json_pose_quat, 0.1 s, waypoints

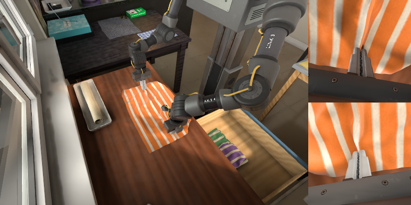R 440 -136 816, 2 20 -98, 100 -6 1, 2. L 465 236 816, 0 -13 -99, -100 5 0, 2. Camera 783 602 1606, -32 -57 -76, -86 51 -1
{"right": {"position": [0.440, -0.136, 0.816], "rotation": [0.067, -0.723, -0.684, -0.077], "gripper": 0.002}, "left": {"position": [0.465, 0.236, 0.816], "rotation": [0.047, 0.688, -0.722, 0.048], "gripper": 0.002}}

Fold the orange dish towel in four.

{"right": {"position": [0.440, -0.135, 0.817], "rotation": [0.070, -0.722, -0.684, -0.080], "gripper": 0.000}, "left": {"rotation": [0.045, 0.684, -0.726, 0.052]}}
